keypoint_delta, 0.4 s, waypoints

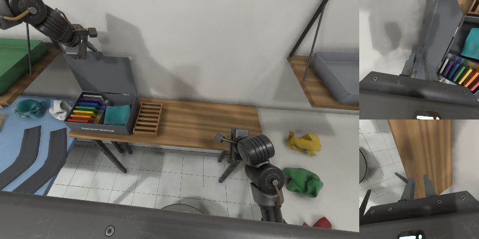R 209 582 305, -3 82 56, 8 -56 82, 24. L -373 382 622, 6 82 57, -8 57 -82, 27. Base. Head 6 54. Camera 680, 0 81 58, 100 0 0

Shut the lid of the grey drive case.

R500500500 L498500478501497506500501498 B500500500
